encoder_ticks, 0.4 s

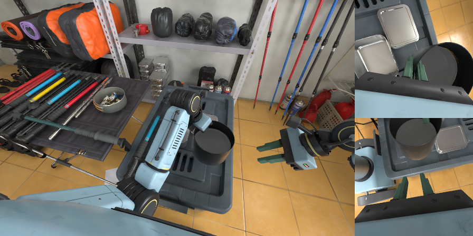R joints 20 48 -23 116 -100 83 -49, 381 -200 621, 6 58 -81, 100 -5 4, 32. L joints 20 -16 -16 99 2 -100 166, 472 7 584, 29 -30 -91, -56 -82 10, 8. Torso joints 19. Camera 98 19 1049, 65 16 -74, 24 -97 0
2271,2594,1788,3368,915,2995,1487,32,2278,1866,1872,3172,2074,908,3942,8,19

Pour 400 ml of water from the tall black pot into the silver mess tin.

2272,2592,1786,3369,913,2995,1488,32,2292,1901,1946,3193,2094,890,3941,1,19
